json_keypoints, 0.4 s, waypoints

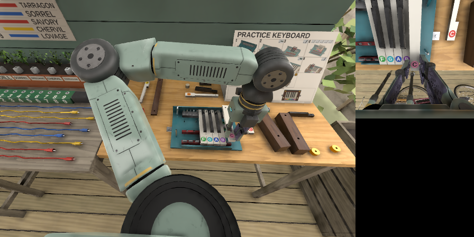R 502 -177 83, 0 0 -100, 0 -100 0, 22. Base. Camera 232 3 496, 62 3 -78, 4 -100 0
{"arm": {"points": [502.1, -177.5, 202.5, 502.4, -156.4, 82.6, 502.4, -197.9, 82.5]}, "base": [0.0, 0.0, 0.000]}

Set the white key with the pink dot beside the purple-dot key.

{"arm": {"points": [502.0, -176.7, 197.6, 502.2, -167.2, 77.6, 502.3, -187.2, 77.7]}, "base": [0.0, -0.2, 0.000]}
